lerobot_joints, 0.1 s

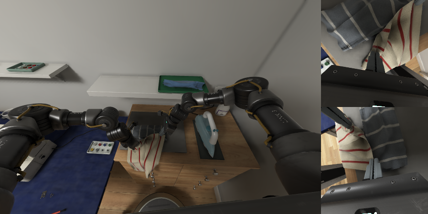R joints 85 22 -114 97 -38 4 -96, 493 -44 918, -6 48 -87, 98 -15 -14, 2. L joints 76 29 -101 116 -63 -27 -59, 445 112 902, 16 -25 -95, -76 -65 4, 2. Torso joints 826. Base. Head -5 45. Camera 131 -7 1524, 70 -6 -71, -9 -100 0
{"right_j1.pos": 85.4, "right_j2.pos": 22.3, "right_j3.pos": -113.8, "right_j4.pos": 97.2, "right_j5.pos": -38.4, "right_j6.pos": 4.1, "right_j7.pos": -96.1, "right_grip.pos": 1, "left_j1.pos": 75.9, "left_j2.pos": 28.6, "left_j3.pos": -100.6, "left_j4.pos": 115.9, "left_j5.pos": -62.9, "left_j6.pos": -26.6, "left_j7.pos": -58.9, "left_grip.pos": 2, "t1.pos": 825.6, "forward.pos": 0.0, "left.pos": 0.0, "turn_left.pos": 0.0, "pan.pos": -5.0, "tilt.pos": 45.1}

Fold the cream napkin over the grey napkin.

{"right_j1.pos": 85.4, "right_j2.pos": 22.3, "right_j3.pos": -113.8, "right_j4.pos": 97.1, "right_j5.pos": -38.4, "right_j6.pos": 4.1, "right_j7.pos": -96.2, "right_grip.pos": 3, "left_j1.pos": 76.5, "left_j2.pos": 30.9, "left_j3.pos": -99.2, "left_j4.pos": 115.2, "left_j5.pos": -60.9, "left_j6.pos": -21.7, "left_j7.pos": -65.5, "left_grip.pos": 3, "t1.pos": 825.7, "forward.pos": 0.0, "left.pos": 0.0, "turn_left.pos": 0.0, "pan.pos": -5.0, "tilt.pos": 45.1}
